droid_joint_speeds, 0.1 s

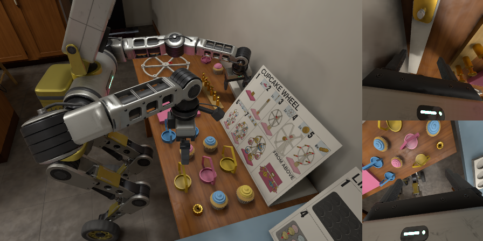R joints -19 132 35 108 -50 87 -144, 374 -278 228, 0 0 -100, 0 -100 0, 110. L joints 95 8 -112 28 -87 89 -63, 634 238 53, 4 32 -95, -99 -13 -8, 80. Torso joints 235. Base. Camera 357 -738 768, 1 72 -70, 100 -2 0

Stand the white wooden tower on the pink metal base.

[0.00, 0.00, 0.00, 0.00, 0.00, 0.00, 0.00, 0.00, -0.04, 0.01, -0.01, 0.00, -0.01, -0.04, 0.00, 0.27, 0.000, 0.000, 0.000, 0.00]
